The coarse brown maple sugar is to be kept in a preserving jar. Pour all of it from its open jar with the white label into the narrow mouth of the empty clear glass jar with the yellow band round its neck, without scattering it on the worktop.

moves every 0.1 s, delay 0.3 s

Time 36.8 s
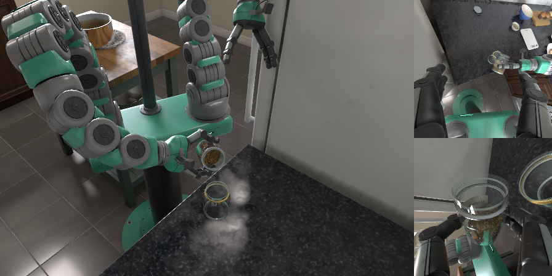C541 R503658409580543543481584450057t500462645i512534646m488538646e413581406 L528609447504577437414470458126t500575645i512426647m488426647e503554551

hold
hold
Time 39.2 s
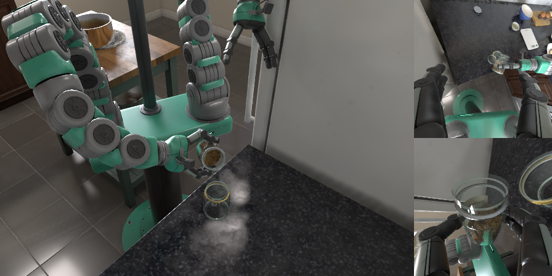C541 R503658409580543543481584449057t500462645i512534646m488538646e413581406 L528609447504577437414470458126t500575645i512426647m488426647e503554551

R501501499506501501500
R502506498510503502500
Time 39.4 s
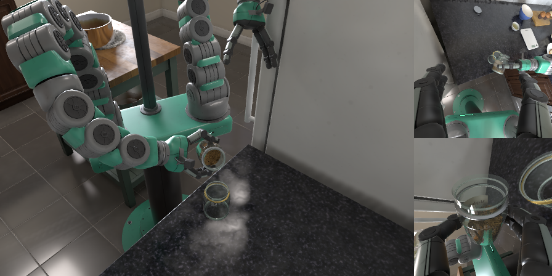C541 R503658409580543543481584449057t500462645i512534646m488538646e413581406 L528609447504577437414470458126t500575645i512426647m488426647e503554551

R502510498514503503500
R502509498516503503500
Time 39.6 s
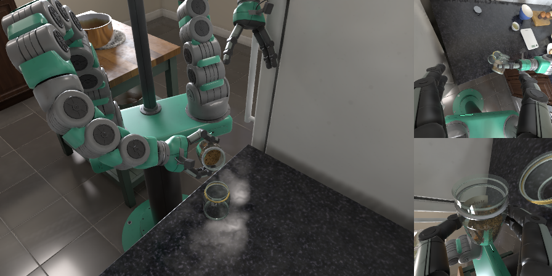C541 R503658409580542543481585451057t500462645i512534646m488538646e413582405 L528609447504577437414470458126t500575645i512426647m488426647e503554551

R502505498515503503500
R502500498514503502500
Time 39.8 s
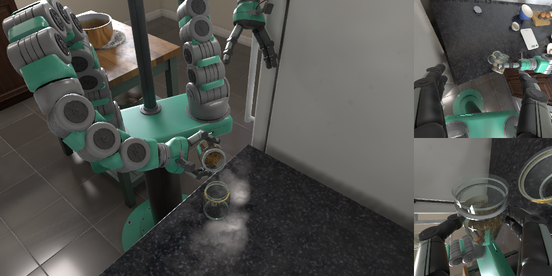C541 R503659409580541544480587455057t500462645i512534646m488538646e414583403 L528609448504577437415470458126t500575645i512426647m488426647e503554551

R502498497513503502500
R502498496512503502500
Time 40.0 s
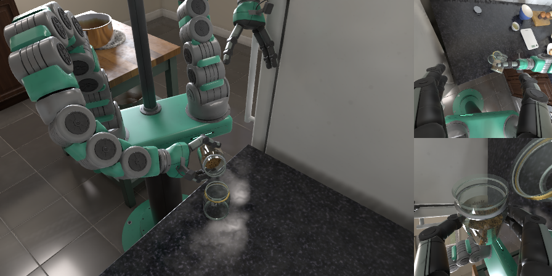C541 R503661409580537547476592468057t500462645i512534646m488538646e416586400 L528609447504577437415470458126t500575645i512426647m488426647e503554551

R502497496511503501500
R501497497510502501500
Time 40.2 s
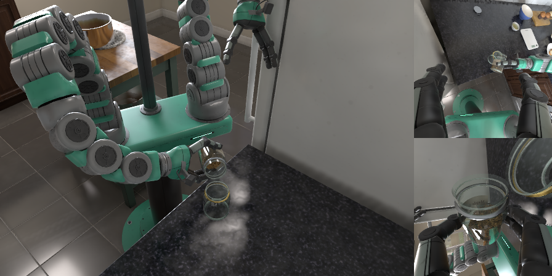C541 R504661409580534549474594478057t500462645i512534646m488538646e416588397 L528609447504577437415470458126t500575645i512426647m488426647e503554551

R501497497509502501500
R501497497508502501500
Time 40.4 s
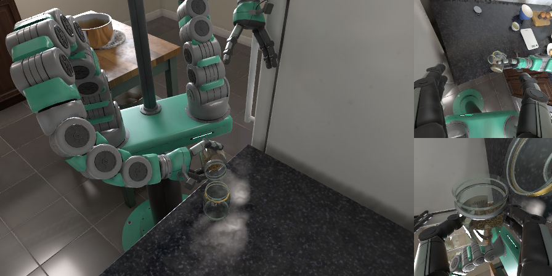C541 R504661408581531550472595487057t500462645i512534646m488538646e417589396 L528609447504577437415470458126t500575645i512426647m488426647e503554551

R502497497508502501500
R501497498508501501500
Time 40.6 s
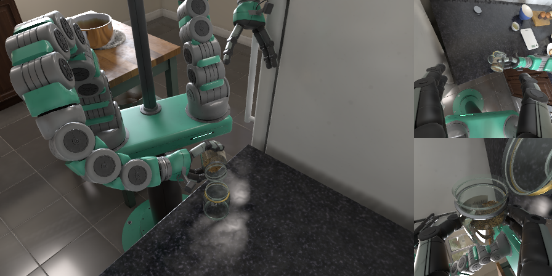C541 R505660407581527551472596494057t500462645i512534646m488538646e417591394 L528609447504577437414470458126t500575645i512426647m488426647e503554551

R501497498508501500500
R501497498508502500500
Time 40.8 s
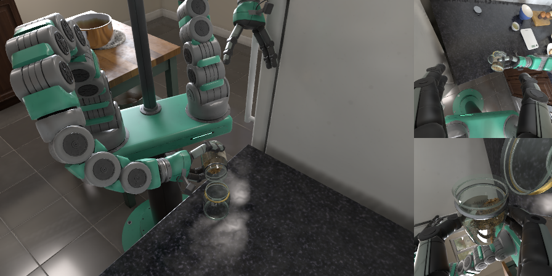C541 R505660407582525551471596499057t500462645i512534646m488538646e417592393 L528609447504577437415470458126t500575645i512426647m488426647e503554551

R501497498508502500500
R501497498508502501500
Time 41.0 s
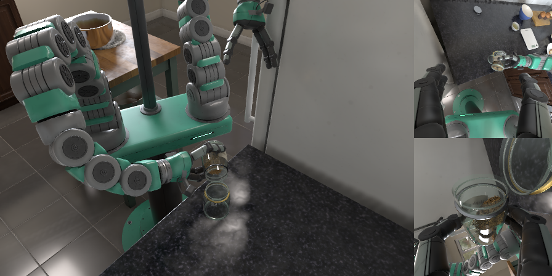C541 R505659406582523552470595506057t500462645i512534646m488538646e417593392 L528609447504577437415470458126t500575645i512426647m488426647e503554551

R501497497508502501500
R501497497509502500500
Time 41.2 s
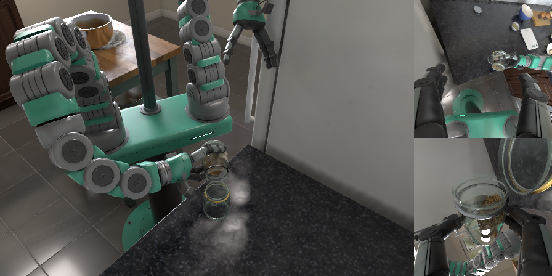C541 R505659406583520552470595511057t500462645i512534646m488538646e417594391 L528609447504577437415470458126t500575645i512426647m488426647e503554551

R501497496509502500500
R501497496508501500500
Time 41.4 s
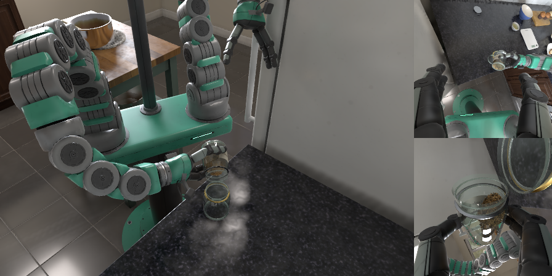C541 R506658405584517552470594518057t500462645i512534646m488538646e417595390 L528609447504577437414470458126t500575645i512426647m488426647e503554551

R501497497508501501500
R501498497508502501500
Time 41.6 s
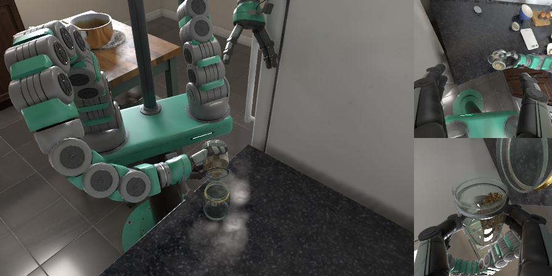C541 R506657405584514552470592524057t500462645i512534646m488538646e416596389 L528609447504577437415470458126t500575645i512426647m488426647e503554551

R501497497508502500500
R500497497508502500500
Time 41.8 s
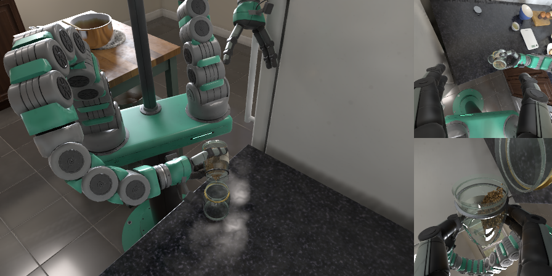C541 R506656404585511552470590530057t500462645i512534646m488538646e416597388 L528609447504577437414470458126t500575645i512426647m488426647e503554551

R500496497508502500500
R501496496508502500500
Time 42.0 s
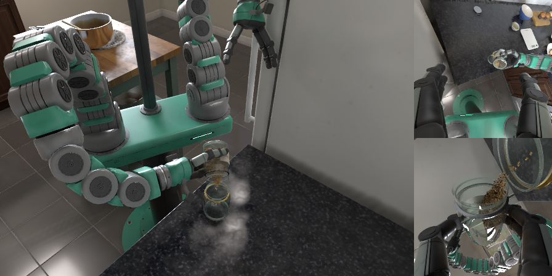C541 R507656403585509552469588536057t500462645i512534646m488538646e416598387 L528609447504577437415470458126t500575645i512426647m488426647e503554551

R501497496508501500500
R501497496508501499500
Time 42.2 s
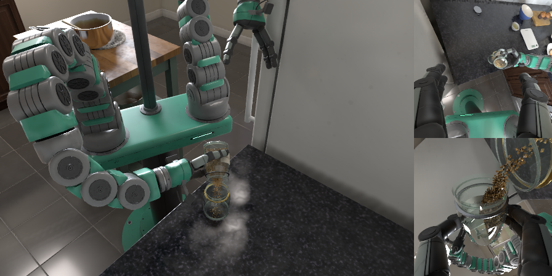C541 R507655402586506551470586541057t500462645i512534646m488538646e415600386 L528609447504577437415470458126t500575645i512426647m488426647e503554551

R501497496508502499500
R500498496508502500500
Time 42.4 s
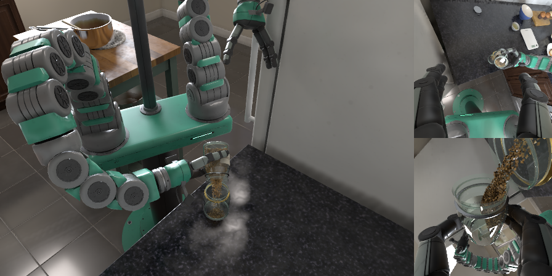C541 R507655402587503550470583547057t500462645i512534646m488538646e415601385 L528609447504577437415470458126t500575645i512426647m488426647e503554551

R500498496508502500500
R500498496509502500500
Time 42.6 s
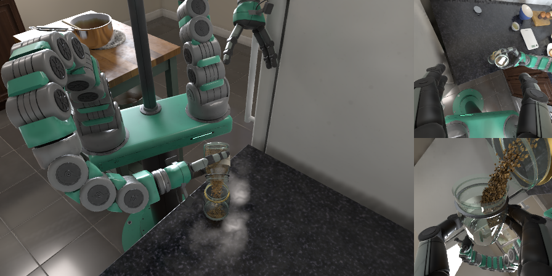C541 R507654401587500549471581552057t500462645i512534646m488538646e415602384 L528609447504577437415470458126t500575645i512426647m488426647e503554551

R501498496509502500500
R501499495510502500500
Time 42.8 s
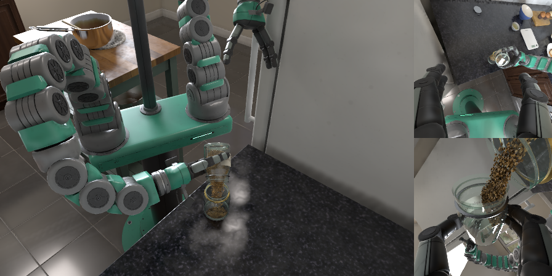C541 R507653400588497548472577557057t500462645i512534646m488538646e414604384 L528609447504577437414470458126t500575645i512426647m488426647e503554551

R501499494511502499500
R500498494512502499500
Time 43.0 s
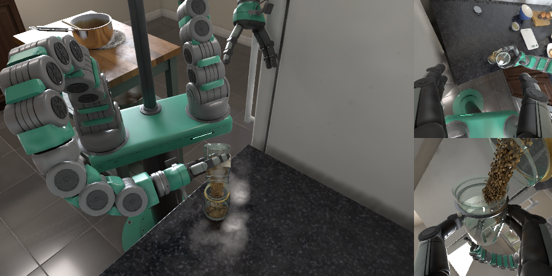C541 R507653399588494546473574562057t500462645i512534646m488538646e413605383 L528609447504577437414470458126t500575645i512426647m488426647e503554551

R500498493512503499500
R500498493513503499500e497510497
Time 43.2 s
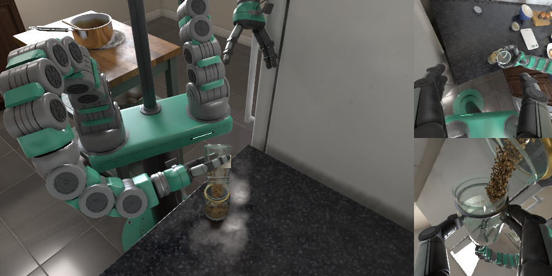C541 R507652398589491544474569567057t500462645i512534646m488538646e413607382 L528609447504577437415470458126t500575645i512426647m488426647e503554551

R499498493513503499500
R499499493513503499500
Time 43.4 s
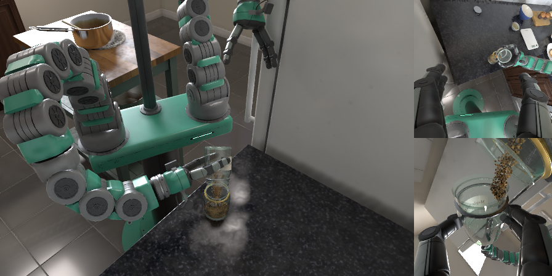C541 R508652397590486542475563573057t500462645i512534646m488538646e412610381 L528609447504577437415470458126t500575645i512426647m488426647e503554551

R499499493513503498500
R500500495511502498500
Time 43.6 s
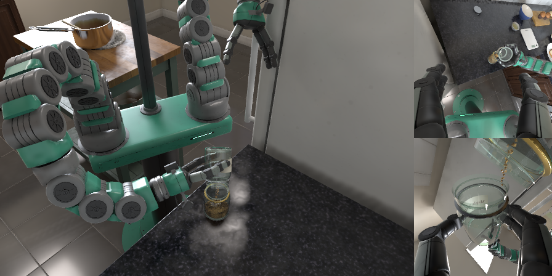C541 R508652396590483539477558578057t500462645i512534646m488538646e411612380 L528609447504577437414470458126t500575645i512426647m488426647e503554551

R500500497508501499500
R500500498
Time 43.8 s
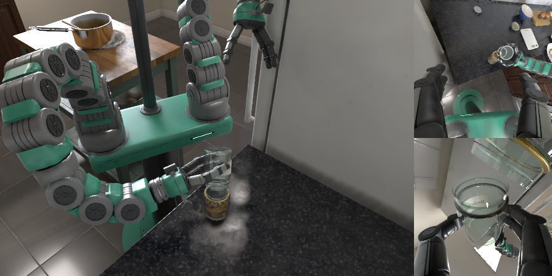C541 R507651394591478535479549585057t500462645i512534646m488538646e410614380 L528609447504577437414470458126t500575645i512426647m488426647e503554551

hold
hold
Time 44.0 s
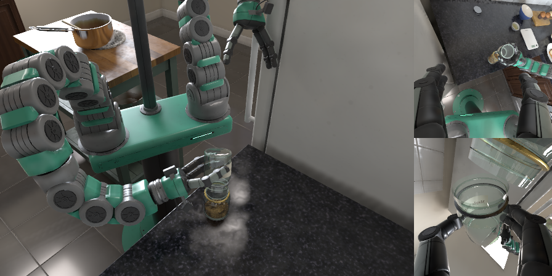C541 R507651392591474531482541589057t500462645i512534646m488538646e409617379 L528609447504577437414470458126t500575645i512426647m488426647e503554551

hold
hold
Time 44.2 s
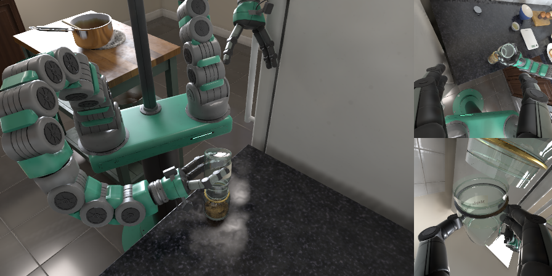C541 R507651392591473530482538591057t500462645i512534646m488538646e409618379 L528609447504577437415470458126t500575645i512426647m488426647e503554551

hold
hold
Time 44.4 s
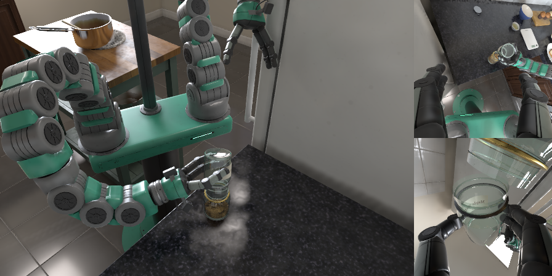C541 R507651392591473530482538591057t500462645i512534646m488538646e409618378 L528609447504577437415470458126t500575645i512426647m488426647e503554551

hold
R501498500497500500500
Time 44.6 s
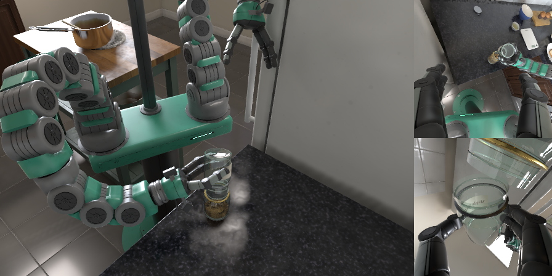C541 R507651392591473530482538591057t500462645i512534646m488538646e409618378 L528609447504577437415470458126t500575645i512426647m488426647e503554551

R501496500492500501500
R503494500487500502500
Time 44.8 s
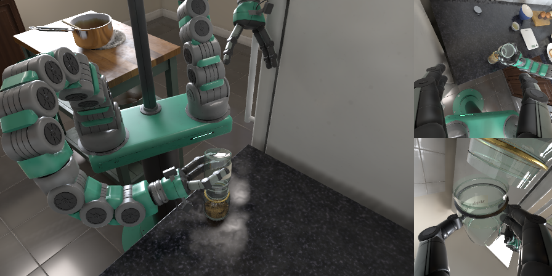C541 R507651392591473530482538590057t500462645i512534646m488538646e409618378 L528609447504577437415470458126t500575645i512426647m488426647e503554551

R505493499482500503500
R507492497477499503500
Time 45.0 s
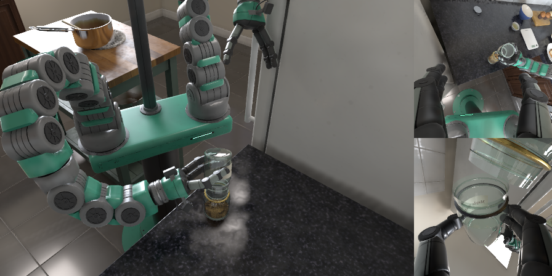C541 R508651392591474531482541589057t500462645i512534646m488538646e409618379 L528609447504577437415470458126t500575645i512426647m488426647e503554551

R509491494473498503500
R512493490471498504500
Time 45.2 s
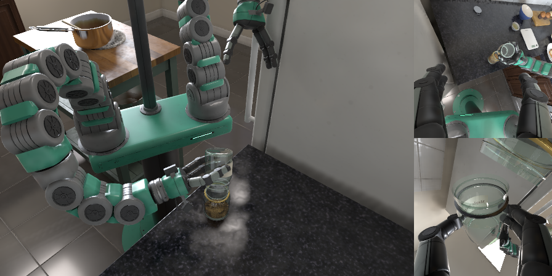C541 R508650392592478533481550585057t500462645i512534646m488538646e409614380 L528609447504577437415470458126t500575645i512426647m488426647e503554551

R514495488470498503500
R515496486470497502500
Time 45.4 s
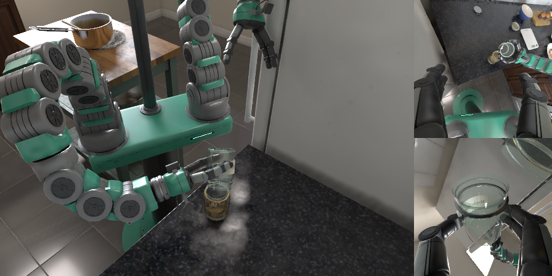C541 R510648391592487538479564574057t500462645i512534646m488538646e411609381 L528609447504577437415470458126t500575645i512426647m488426647e503554551

R516497485471496502500
R517499484471496502500
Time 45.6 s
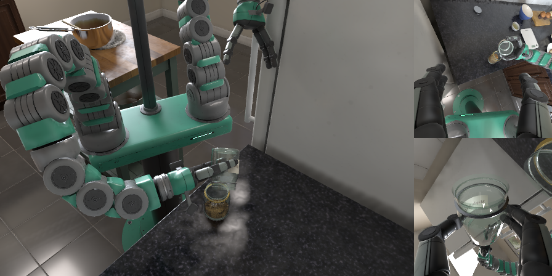C541 R512648389591495540477574563057t500462645i512534646m488538646e414602383 L528609447504577437415470458126t500575645i512426647m488426647e503554551

R518500482471496501500
R518503481471495501500
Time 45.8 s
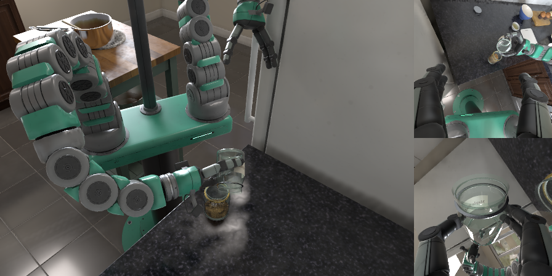C541 R516647386590508543473588540057t500462645i512534646m488538646e419597384 L528609447504577437415470458126t500575645i512426647m488426647e503554551

R518504478471495500500
R518507478471494499500
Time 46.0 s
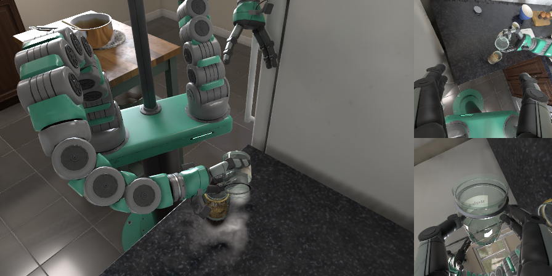C541 R519647383588518544472594519057t500462645i512534646m488538646e423593385 L528609447504577437415470458126t500575645i512426647m488426647e503554551

R519508478471494499500
R519510479471494498500
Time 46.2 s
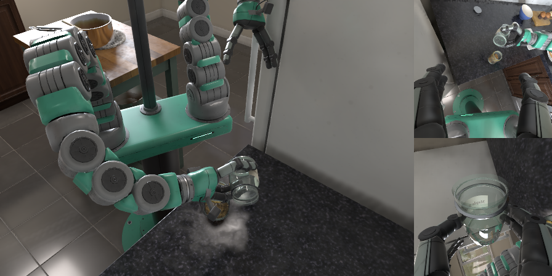C541 R523648378586527543471596498057t500462645i512534646m488538646e428591386 L528609447504577437415470458126t500575645i512426647m488426647e503554551

R519511478471494497500
R518513477471494496500
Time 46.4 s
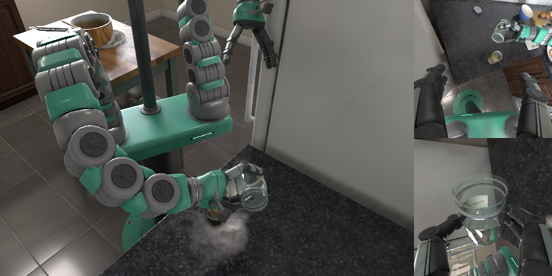C541 R527649373585535541473593477057t500462645i512534646m488538646e433590385 L528609447504577437415470458126t500575645i512426647m488426647e503554551

R517515478471494496500
R517516480471493495500
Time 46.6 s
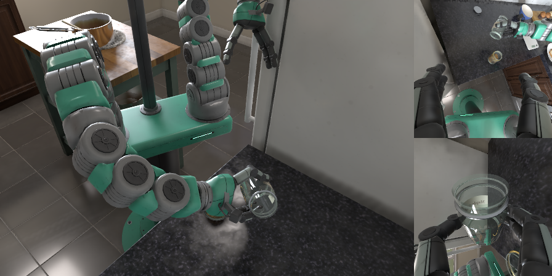C541 R531651369583541537476587457057t500462645i512534646m488538646e437589385 L528609447504577437415470458126t500575645i512426647m488426647e503554551

R516518480471493494500
R515520481472494493500
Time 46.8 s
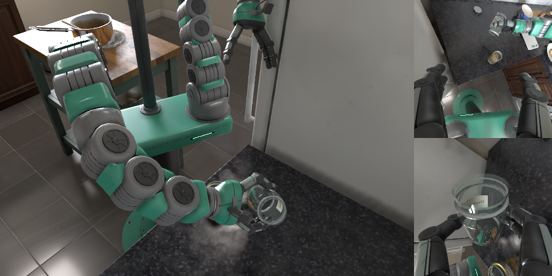C541 R535654364583546532481577439057t500462645i512534646m488538646e441590384 L528609447504577437415470458126t500575645i512426647m488426647e503554551

R513522482472495493500e509514496
R512525483472495492500e506517496
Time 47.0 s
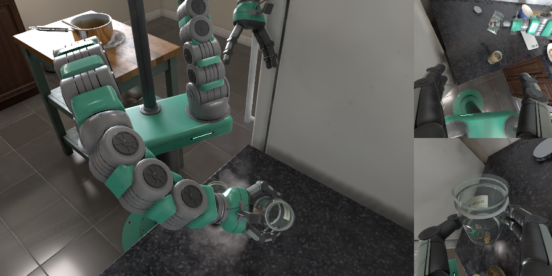C541 R537657361583548528486567427057t500462645i512534646m488538646e444592384 L528609447504577437415470458126t500575645i512426647m488426647e503554551

R510527486472495491500
R508528488473497491500
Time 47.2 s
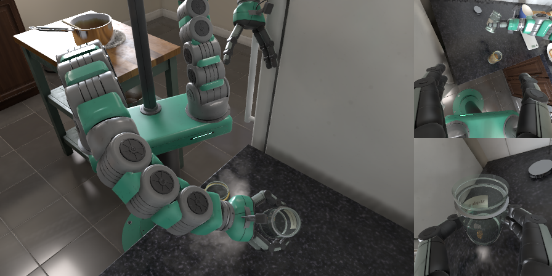C541 R542662356585549521495547412057t500462645i512534646m488538646e446595383 L528609447504577437414470458126t500575645i512426647m488426647e503554551

R506529492477499493500
R504528496485500496500
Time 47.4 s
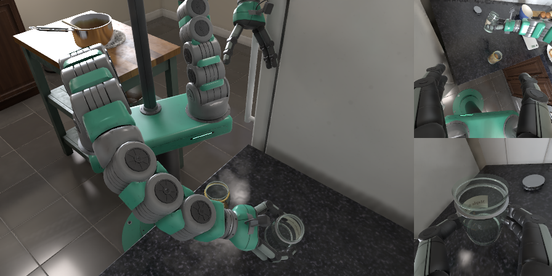C541 R544667352587547515501528404057t500462645i512534646m488538646e448598382 L528609447504577437415470458126t500575645i512426647m488426647e503554551

R501524498492500498500
R500517499
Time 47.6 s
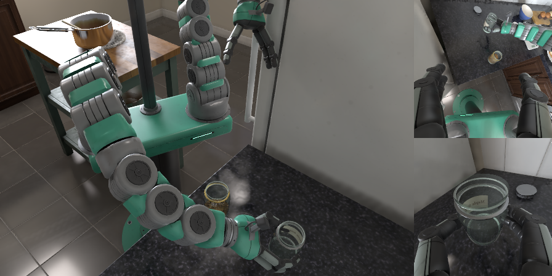C541 R546672350590543509505510401057t500462645i512534646m488538646e447603380 L528609447504577437415470458126t500575645i512426647m488426647e503554551

R500512500
R500508500
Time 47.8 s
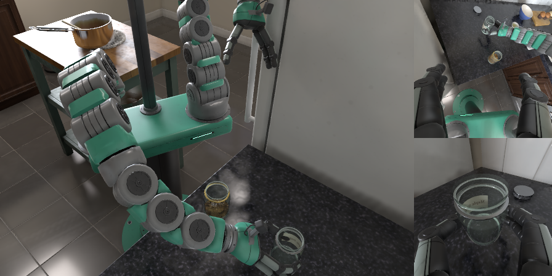C541 R547678349591542505505500400057t500462645i512534646m488538646e447609379 L528609447504577437414470458126t500575645i512426647m488426647e503554551

R500505500
hold
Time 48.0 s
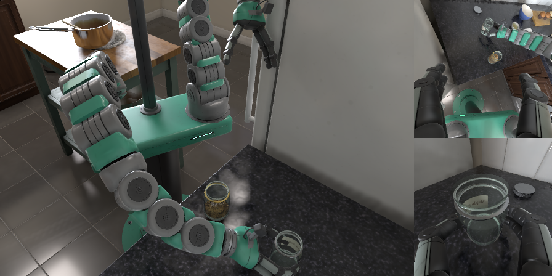C541 R547681349591541505505499400057t500462645i512534646m488538646e446612378 L528609447504577437415470458126t500575645i512426647m488426647e503554551

R500501500
hold
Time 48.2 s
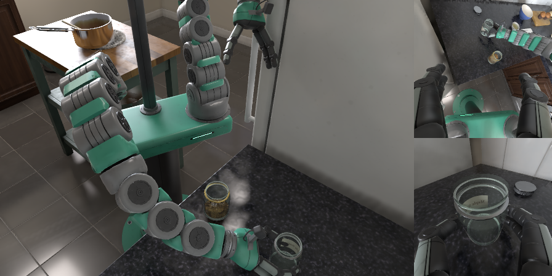C541 R547682349591541504505499400057t500462645i512534646m488538646e446613378 L528609447504577437415470458126t500575645i512426647m488426647e503554551

hold
Rt500521496i500483497m500483498
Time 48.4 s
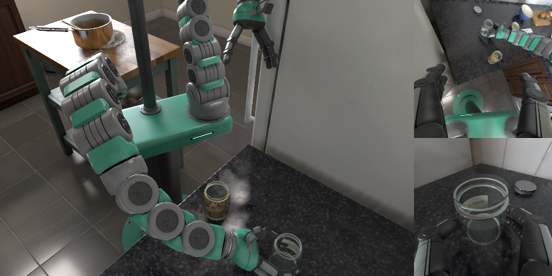C541 R547683349591541504505499400057t500462645i512534646m488538646e447614378 L528609447504577437415470458126t500575645i512426647m488426647e503554551

Rt500507499i500494499m500494499
Rt500499500i500501500m500501500
Rt500499500i500501500m500501500
Rt500499500i500502500m500502500
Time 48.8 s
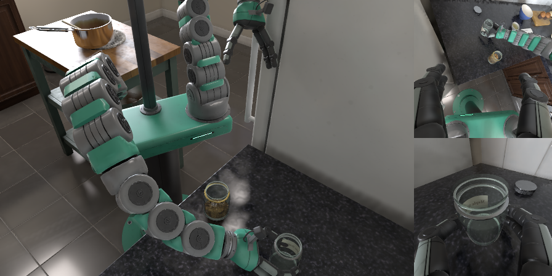C541 R547683349591541504505499400057t500462645i512534646m488538646e447614378 L528609447504577437414470458126t500575645i512426647m488426647e503554551

Rt500499500i500502500m500502500
Rt500495500i500507500m500506500
